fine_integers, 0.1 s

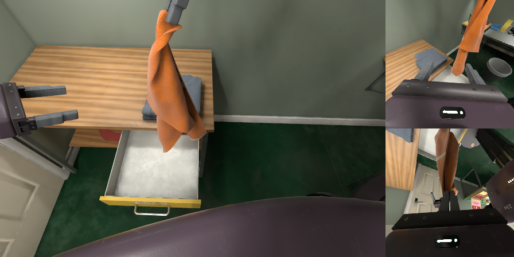R 452 -62 1411, -17 49 -85, -96 -29 2, 3. L 466 195 1245, 33 -85 -40, -93 -37 0, 80. Base. Head -14 57. Camera 123 -13 1574, 52 -14 -84, -25 -97 0
45154,-6201,141065,-22141,16531,6373,270,46573,19479,124518,18339,-12425,11903,7972,0,0,0,-2511,9995

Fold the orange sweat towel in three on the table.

45127,-6409,141098,-22117,16535,6376,253,46550,19303,124556,18345,-12431,11904,7972,-1,-35,0,-2519,9983
